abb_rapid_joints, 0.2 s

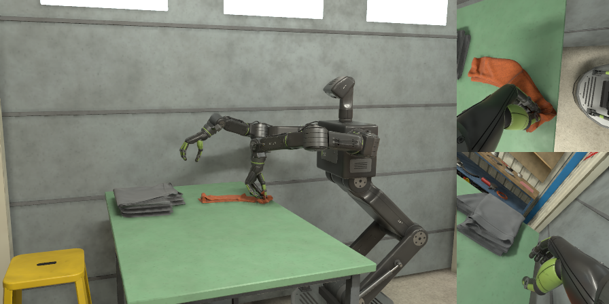R joints 89 25 -71 58 56 -64 31, 727 -187 978, 17 2 -98, 98 3 17, 40, tips 15 19 125, 21 74 126, 4 74 125, -13 75 122, -28 76 109. L joints 101 26 -106 93 97 -75 23, 452 88 849, -39 37 -84, -63 57 54, 0, tips 17 -42 125, 24 -54 127, 3 -49 125, -13 -49 122, -27 -51 110. Torso joints 317. Base. Camera 1027 1826 1329, -23 -96 -16, -97 23 0
T_ROB_R: MoveAbsJ [89.3,25.2,-70.6,57.8,56.3,-63.9,31.3], vmax, fine, tool0;
T_ROB_R: g_MoveTo 39.8;
T_ROB_R: Set_thumb [14.5,19.2,124.8];
T_ROB_R: Set_index [21.3,73.9,125.5];
T_ROB_R: Set_middle [4.2,74.1,125.4];
T_ROB_R: Set_ring [-12.6,74.7,121.6];
T_ROB_R: Set_little [-28.0,76.3,109.4];
T_ROB_L: MoveAbsJ [101.0,25.7,-105.9,92.8,97.2,-74.6,23.0], vmax, fine, tool0;
T_ROB_L: g_MoveTo 0.0;
T_ROB_L: Set_thumb [16.9,-41.6,125.2];
T_ROB_L: Set_index [24.4,-53.7,126.7];
T_ROB_L: Set_middle [2.8,-49.1,125.1];
T_ROB_L: Set_ring [-12.8,-49.4,121.9];
T_ROB_L: Set_little [-27.5,-51.3,109.6];
Set_torso [317.0];
Set_base [0.0,0.0,0.0];

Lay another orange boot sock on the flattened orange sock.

T_ROB_R: g_MoveTo 39.6;
T_ROB_R: Set_thumb [14.6,19.0,124.8];
T_ROB_R: Set_index [21.3,74.0,125.5];
T_ROB_R: Set_middle [4.2,74.2,125.3];
T_ROB_R: Set_ring [-12.6,74.8,121.6];
T_ROB_R: Set_little [-27.9,76.5,109.4];
T_ROB_L: MoveAbsJ [101.0,29.0,-105.4,97.4,94.0,-70.4,25.1], vmax, fine, tool0;
T_ROB_L: g_MoveTo 0.6;
T_ROB_L: Set_thumb [15.6,-38.8,124.2];
T_ROB_L: Set_index [21.4,-53.7,124.7];
T_ROB_L: Set_middle [4.2,-55.2,124.9];
T_ROB_L: Set_ring [-12.8,-55.4,121.9];
T_ROB_L: Set_little [-27.5,-55.3,108.6];
